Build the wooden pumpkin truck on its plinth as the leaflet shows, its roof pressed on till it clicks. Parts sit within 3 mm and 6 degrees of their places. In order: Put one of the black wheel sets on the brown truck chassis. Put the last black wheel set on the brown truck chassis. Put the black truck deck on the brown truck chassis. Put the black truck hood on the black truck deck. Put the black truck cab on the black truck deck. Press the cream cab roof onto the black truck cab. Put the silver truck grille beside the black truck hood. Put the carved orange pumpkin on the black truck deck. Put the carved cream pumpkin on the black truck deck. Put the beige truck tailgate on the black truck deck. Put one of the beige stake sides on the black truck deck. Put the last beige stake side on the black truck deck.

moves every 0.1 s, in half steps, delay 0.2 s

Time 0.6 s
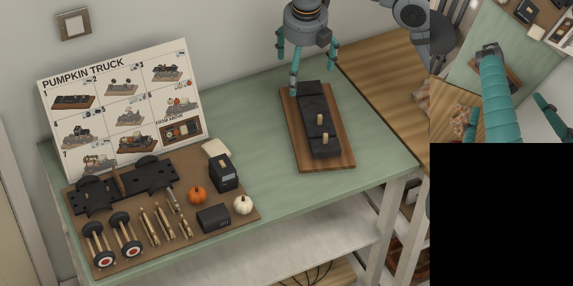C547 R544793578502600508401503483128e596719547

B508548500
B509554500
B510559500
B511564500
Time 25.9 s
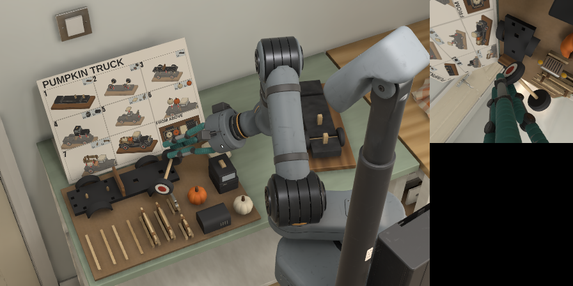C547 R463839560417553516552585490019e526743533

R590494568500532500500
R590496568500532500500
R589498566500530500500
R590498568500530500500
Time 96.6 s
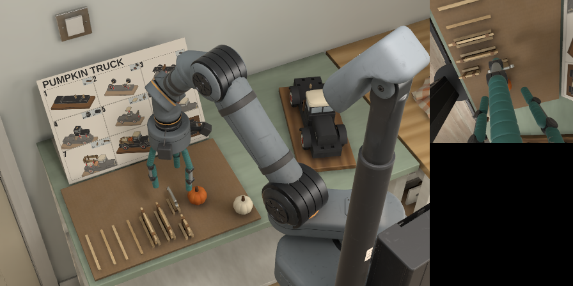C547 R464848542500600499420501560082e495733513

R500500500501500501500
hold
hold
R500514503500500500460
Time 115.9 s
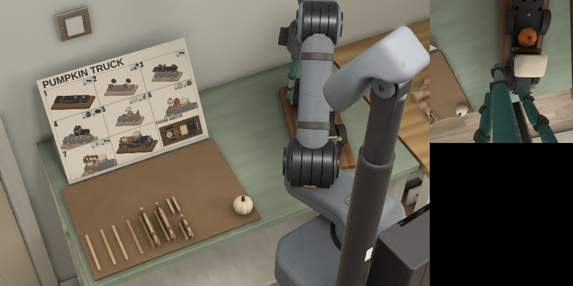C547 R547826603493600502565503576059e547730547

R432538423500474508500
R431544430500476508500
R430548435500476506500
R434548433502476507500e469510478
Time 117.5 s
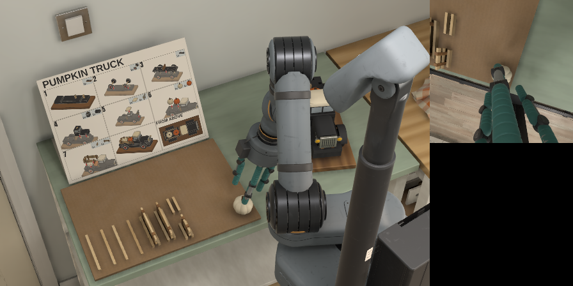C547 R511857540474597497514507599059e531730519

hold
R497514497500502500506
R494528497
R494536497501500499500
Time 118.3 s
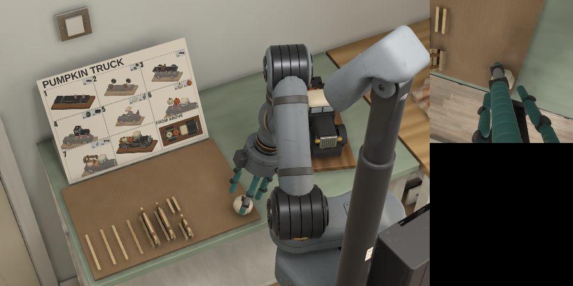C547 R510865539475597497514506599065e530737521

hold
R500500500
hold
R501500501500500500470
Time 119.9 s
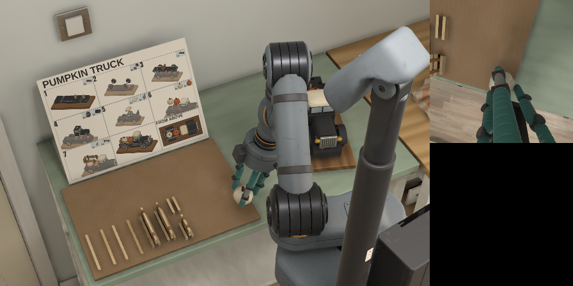C547 R510863542475597499516505599048e529736522

R520452603500522503500
R527450599501524501500
R540446591501526501500
R552444584501528501500
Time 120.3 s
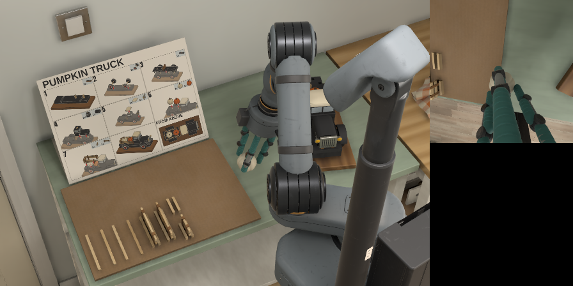C547 R514851565475597502532507595048e532731531

R565442577501528501500
R570444571500530500500
R571450574500532500500
R568458580500532500500
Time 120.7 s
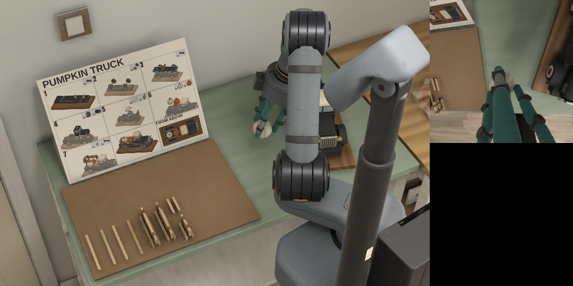C547 R526839583475597507550506586048e539727534

R564466589500530500500
R561474595501530501500
R555486598503530500500
R551496600503530500500
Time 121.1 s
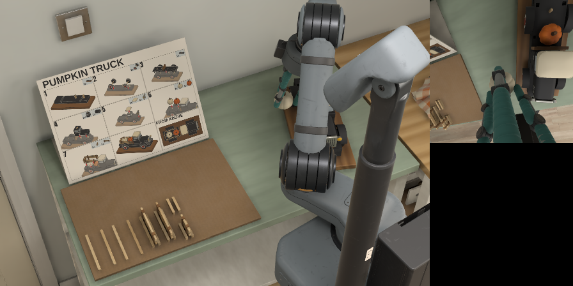C547 R540830601478597512569507572048e547727541

R547508598503528500500
R545520594503528500500
R542534586504526501500
R539544577504522501500
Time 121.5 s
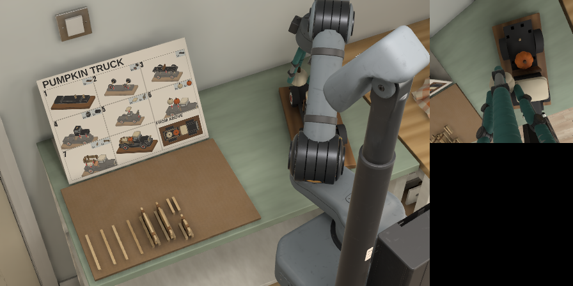C547 R551831621481597516583507555048e555735554

R535552570504520501500
R529554565503518500500
R519552544503512500500
R506546520
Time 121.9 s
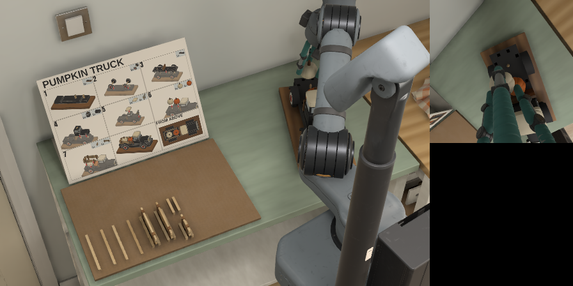C547 R558839636483597519590507542048e561747567

R499526504
R497508500
hold
hold
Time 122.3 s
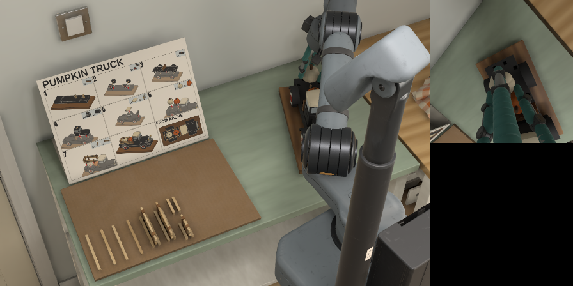C547 R561848642484597521592507537048e563756572

hold
R501504496500502500500
R503508494
R503508494499502499500
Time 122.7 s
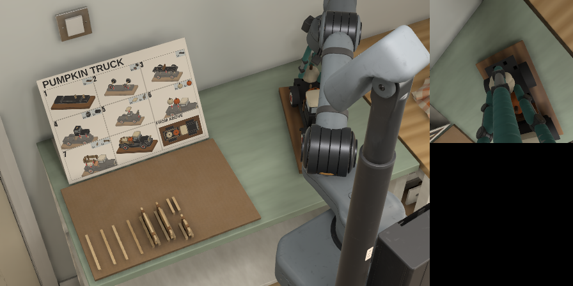C547 R561848642484597521592507537048e563756572

R501508496
R500508497
R501510496
R500510497
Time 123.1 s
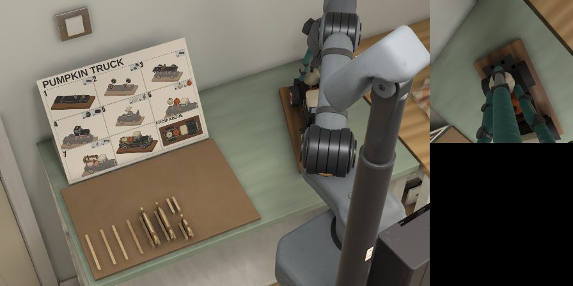C547 R562850641485597520593506536048e563756571

R500510500
R500512500
R500512500
R500510500
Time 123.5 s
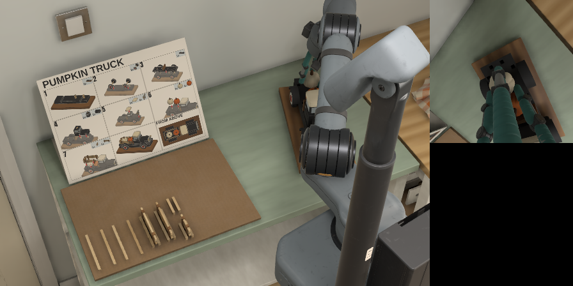C547 R562852640485597520593506536048e563757572

R500508500
R501510501
R501510501
R500506500
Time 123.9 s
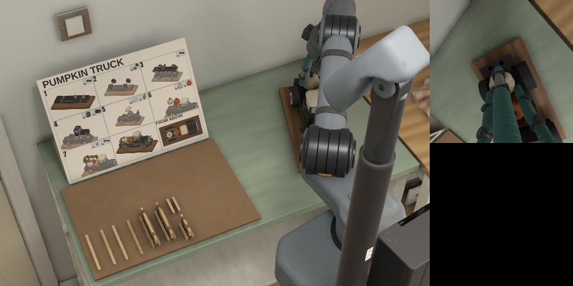C547 R562854640485597520593506536048e563758572

hold
hold
R500502500500500500511
R500498500
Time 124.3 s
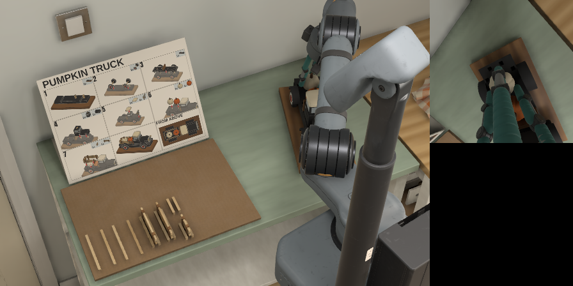C547 R562855640485597521593506536048e563759572

hold
R501494499
R503482497
R504468496
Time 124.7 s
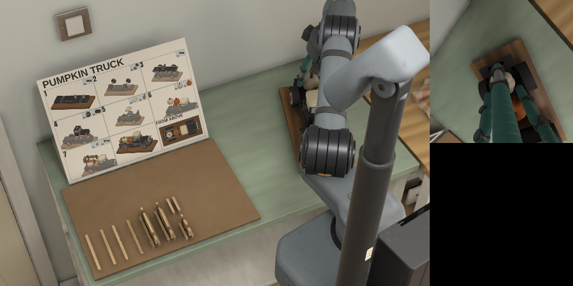C547 R562855640485597521593506536059e563758572

R503460494
R501462496
R501478499
hold
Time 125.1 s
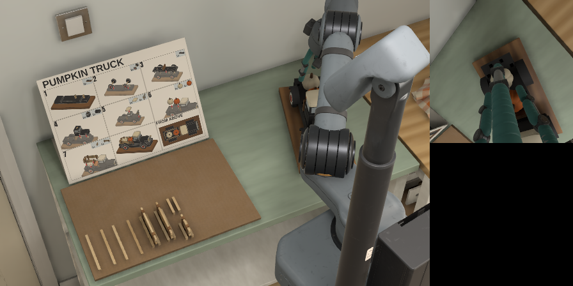C547 R562848639485597521593506536059e563754570

hold
R500500500
R499496499500500500534
R493480490e491492492
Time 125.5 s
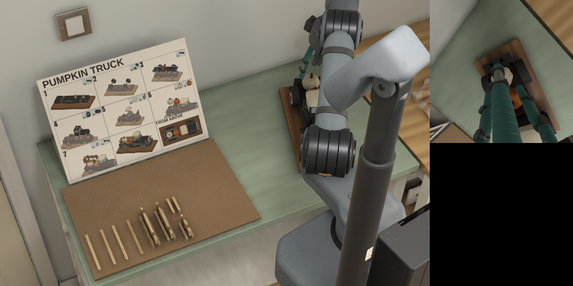C547 R563846639485597521593506536060e563753570

R486462480497500503500
R475440468496500504500
R467426457494498506500
R452434440492498509500
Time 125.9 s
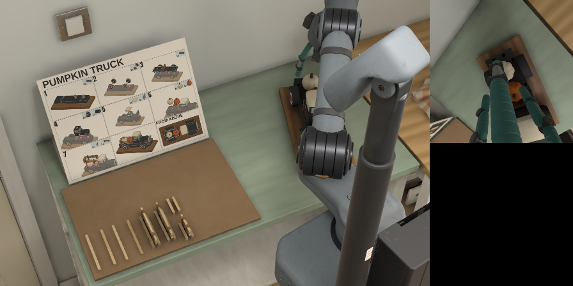C547 R560840637484597520593508536078e562750568

R442450425490498510500
R434470413489496511500
R429486409487496513500
R428498408486496514500
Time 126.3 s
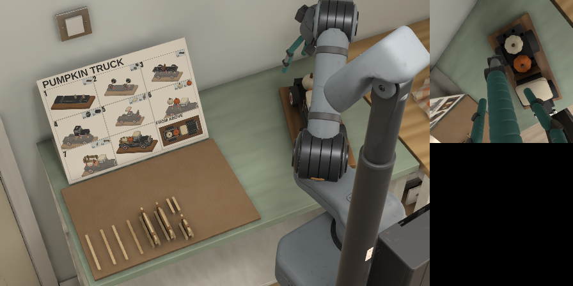C547 R550827623478596516592515537093e557738558

R429504409485494513500
R429510409486494512500
R426512409487496513500
R425514411486496514500
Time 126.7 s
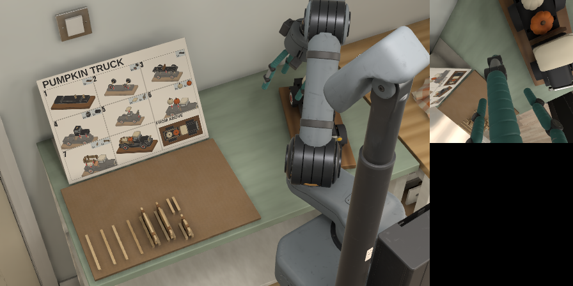C547 R535827604469595506589527538093e551730548

R425516414487496513500
R424520418487496513500
R421522421487496513500
R420524422487496513500
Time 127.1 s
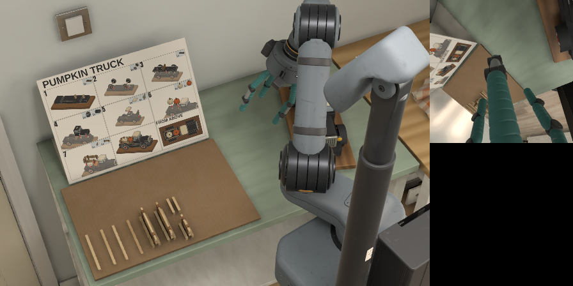C547 R519830585460591498585538537093e545727540

R420526425487496513500e466512486
R420528428487496513500e464516488
R417530428489496511500
R420530428489496511500
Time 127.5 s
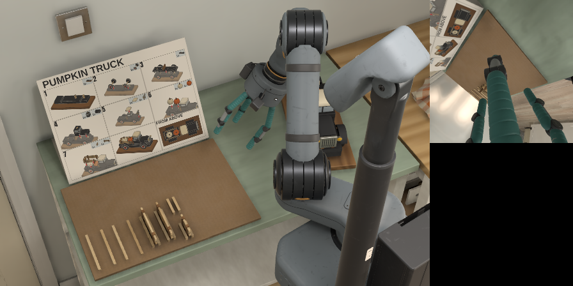C547 R502835568451587489580549535093e538727536

R425530428490498513500
R435530423490498513500
R444528420492498511500
R456526419493496510500
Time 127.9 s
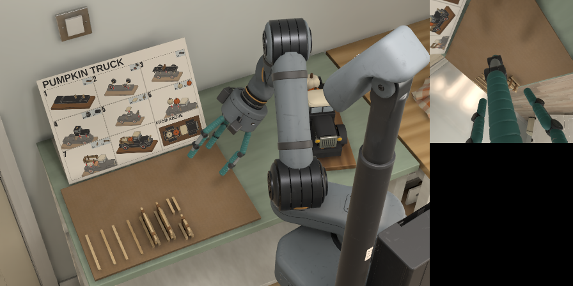C547 R485842552444581481574559533093e530732534

R467526416492498509500
R476524413492498509500
R482524418492498509500
R486528439494498506500
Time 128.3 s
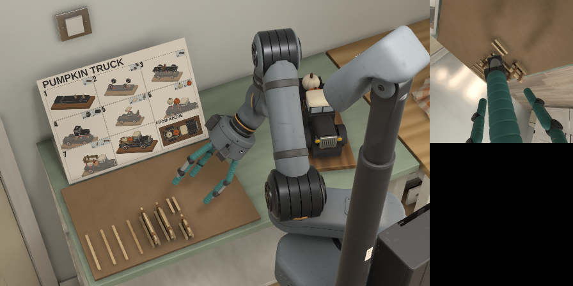C547 R476848534439575476569566530093e525736532

R487532465
R491522486
hold
R501498501500500500500
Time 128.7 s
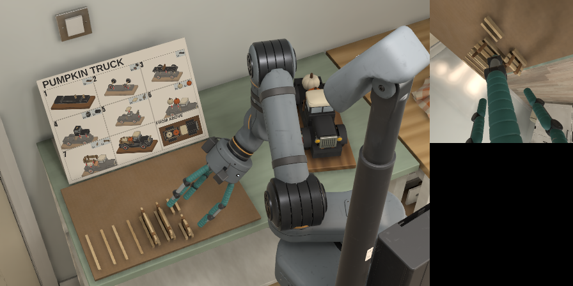C547 R473854523437572473566569529093e522742531

hold
R500500500
hold
R497508497500500500484
R493520496499500501500
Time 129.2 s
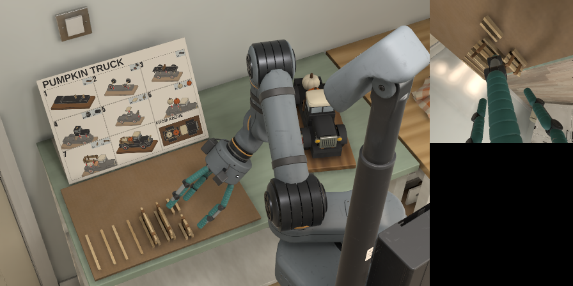C547 R473854523437572472566569529093e522743531

R490530493
R489534495
R489534495
R490530493
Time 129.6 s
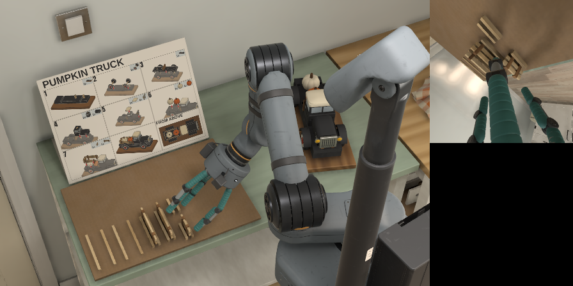C547 R472858522436572472566570529080e521747532

R493522496
hold
hold
R500500500
